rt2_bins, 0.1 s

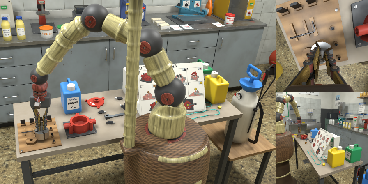R 379 519 80, -2 6 -100, -19 -98 -5, 14. Base. Camera -930 528 1012, 81 -32 -50, -33 -94 6

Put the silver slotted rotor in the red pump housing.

0 128 126 136 127 127 128 238 128 128 128
